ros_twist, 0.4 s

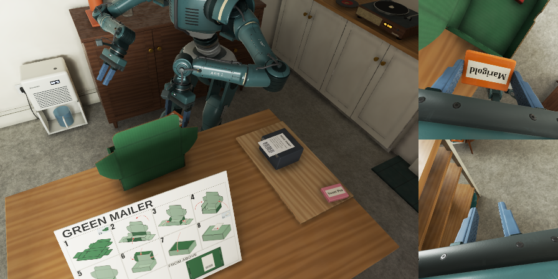R 481 -116 956, 71 0 -71, 0 -100 0, 34. L 427 283 970, 21 0 -98, 0 -100 0, 79. Base. Camera 913 869 1688, -51 -44 -74, -68 73 4

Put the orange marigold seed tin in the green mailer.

right_twist: {linear: {x: 0.000, y: 0.000, z: 0.000}, angular: {x: 0.00, y: 0.00, z: 0.00}}
right_gripper: {position: 0.034}
left_twist: {linear: {x: 0.179, y: 0.018, z: -0.062}, angular: {x: -0.01, y: 0.00, z: -0.67}}
left_gripper: {position: 0.072}
cmd_vel: {linear: {x: 0.000, y: 0.000}, angular: {z: 0.000}}
